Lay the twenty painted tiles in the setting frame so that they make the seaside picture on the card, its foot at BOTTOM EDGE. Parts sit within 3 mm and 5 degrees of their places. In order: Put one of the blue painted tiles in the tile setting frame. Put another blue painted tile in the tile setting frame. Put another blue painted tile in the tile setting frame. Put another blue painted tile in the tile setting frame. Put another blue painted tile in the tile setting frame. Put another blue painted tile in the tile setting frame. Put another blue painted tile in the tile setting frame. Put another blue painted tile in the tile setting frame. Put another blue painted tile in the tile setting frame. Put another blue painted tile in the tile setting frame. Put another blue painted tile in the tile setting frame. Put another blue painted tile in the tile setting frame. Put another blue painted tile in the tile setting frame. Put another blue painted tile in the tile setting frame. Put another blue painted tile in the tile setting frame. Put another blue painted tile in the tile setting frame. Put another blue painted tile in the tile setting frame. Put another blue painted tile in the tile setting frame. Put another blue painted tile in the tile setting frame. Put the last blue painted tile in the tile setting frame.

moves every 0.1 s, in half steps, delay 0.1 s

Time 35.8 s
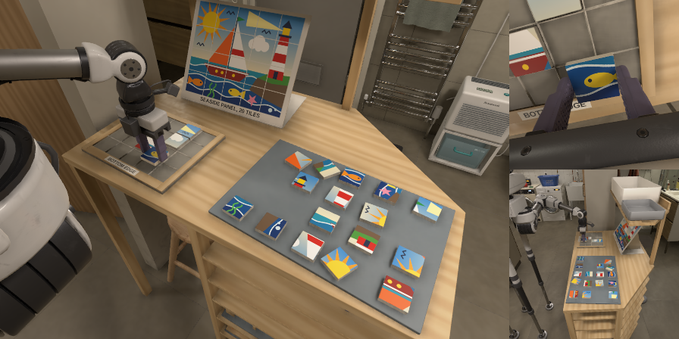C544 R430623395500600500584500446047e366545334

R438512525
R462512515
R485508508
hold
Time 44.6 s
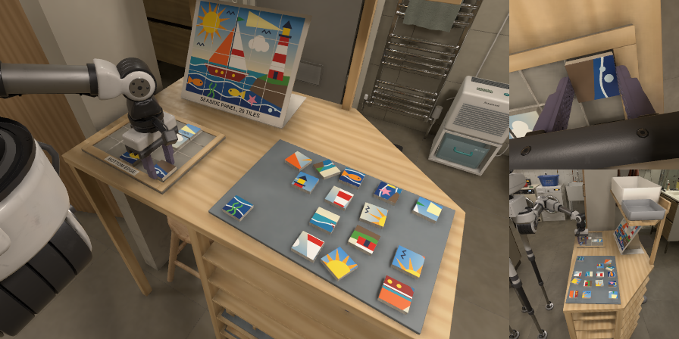C544 R440629386500600500446500416047e368548339

R500502500501500498507
hold
hold
hold
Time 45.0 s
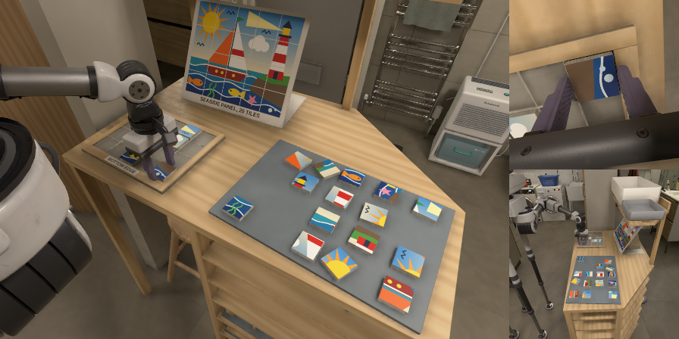C544 R440630386500600500446500416054e367549338

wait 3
R500488500
R503476499
R516468490
R536468478499502502500
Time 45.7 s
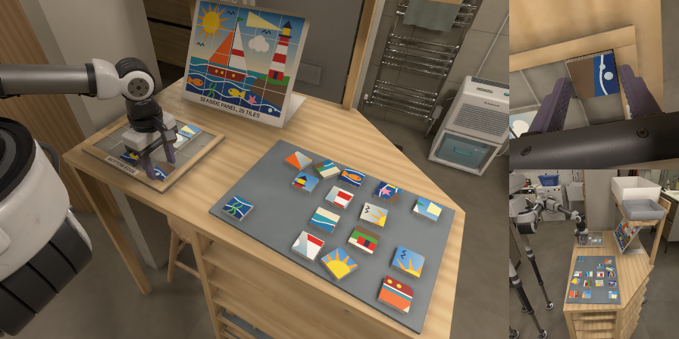C544 R440627386500600500446500416054e368547338

R565472459499504502500e524488530
R590478446500504500500
R603484438500504500500
R606490435500506500500
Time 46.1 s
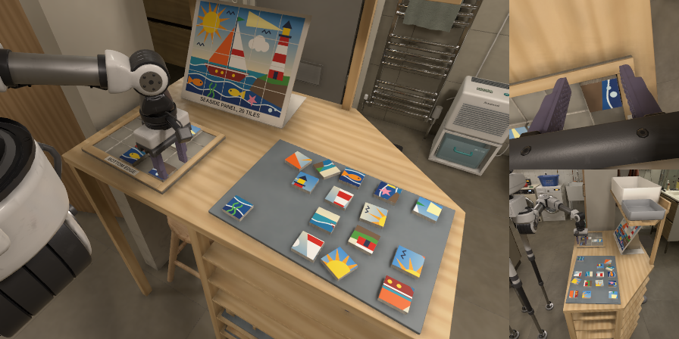C544 R454622378500600500444500417054e375544346

R607498433
R606502435498504499500
R596506440498504499500
R581510448498504499500
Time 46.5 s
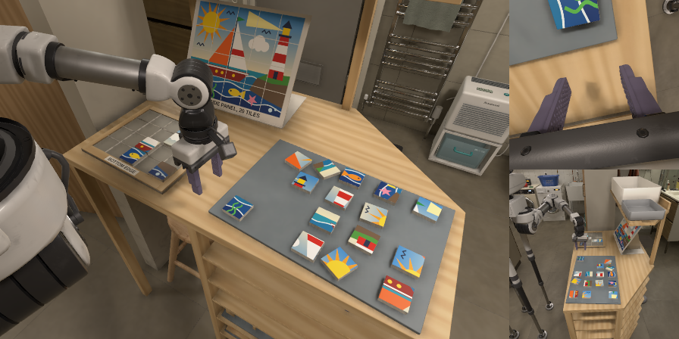C544 R476621365499600500441500419054e391543361

R557514463500504500500
R536516478
R518512491
R505506497
